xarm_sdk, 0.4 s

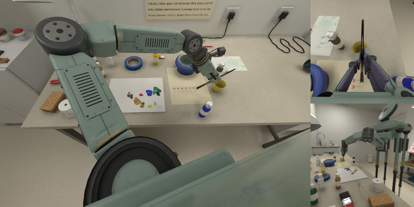R 520 -434 110, -19 -65 -74, -96 28 0, 8. Base. Head -20 57. Camera 222 -24 534, 51 -19 -84, -34 -94 0
arm.set_servo_cartesian([519.6, -433.8, 109.6, 179.9, -42.3, -105.9])
arm.set_gripper_position(55)
base.move(0.0, 0.0, 0.0)
head.move(-20.1, 57.2)

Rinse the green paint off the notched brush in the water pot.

arm.set_servo_cartesian([578.2, -439.3, 178.7, 179.8, -45.5, -98.3])
arm.set_gripper_position(0)
base.move(-0.1, 0.1, 0.0)
